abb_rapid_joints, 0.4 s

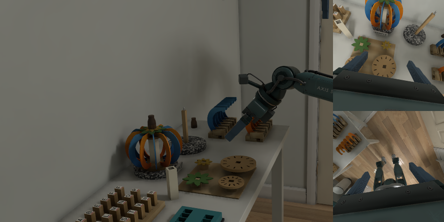R joints 113 29 -81 112 -64 100 -94, 345 -73 406, 0 0 -100, 0 -100 0, 110. L joints -42 32 43 125 38 -60 17, 309 529 134, 62 28 -73, 42 -91 0, 110. Torso joints 466. Base. Camera -425 1373 518, 75 -61 -27, -64 -76 -8
T_ROB_R: MoveAbsJ [112.6,29.5,-81.4,111.6,-64.0,100.3,-93.9], vmax, fine, tool0;
T_ROB_R: g_MoveTo 110.0;
T_ROB_L: MoveAbsJ [-41.5,32.1,43.2,125.4,37.7,-60.0,17.0], vmax, fine, tool0;
T_ROB_L: g_MoveTo 110.0;
Set_torso [466.4];
Set_base [0.0,0.0,0.0];

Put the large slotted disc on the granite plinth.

T_ROB_L: MoveAbsJ [-41.5,30.9,41.8,124.1,36.5,-58.0,16.3], vmax, fine, tool0;
Set_base [0.0,-0.1,0.0];
